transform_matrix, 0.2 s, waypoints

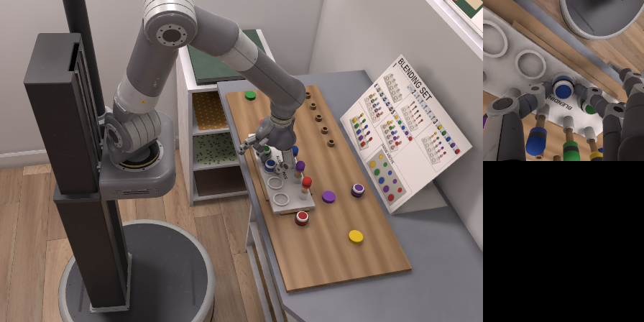R 452 3 57, -2 3 -100, -63 78 4, 32, tips 0 -29 175, 30 95 176, 0 26 178, -30 105 172. Base. Camera 179 -943 1098, 13 67 -73, 99 -12 7
matrix: -0.777 -0.629 -0.023 0.452 -0.630 0.776 0.032 0.003 -0.002 0.040 -0.999 0.057; gripper: 0.032; thumb: 0.000 -0.029 0.175; index: 0.030 0.095 0.176; middle: 0.000 0.026 0.178; ring: -0.030 0.105 0.172
base: 0.000 0.000 0.000

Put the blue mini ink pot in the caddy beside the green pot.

matrix: -0.777 -0.629 -0.024 0.452 -0.630 0.776 0.033 0.003 -0.002 0.041 -0.999 0.057; gripper: 0.033; thumb: 0.000 -0.031 0.175; index: 0.030 0.095 0.177; middle: 0.000 0.027 0.178; ring: -0.030 0.107 0.172
